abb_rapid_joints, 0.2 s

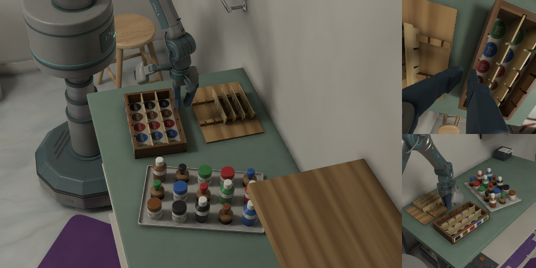R joints 31 51 91 0 37 -150, 548 -314 83, 0 0 -100, -88 -48 0, 14. Torso joints 277. Base. Camera 953 -1712 1432, -16 68 -72, 96 26 4
MoveAbsJ [31.3,51.3,91.0,0.3,37.4,-150.2], vmax, fine, tool0;
g_MoveTo 14.0;
Set_torso [277.0];
Set_base [0.0,0.0,0.0];

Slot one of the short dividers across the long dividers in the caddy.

MoveAbsJ [27.0,53.7,85.4,1.6,40.2,-147.8], vmax, fine, tool0;
Set_base [0.1,0.0,0.0];
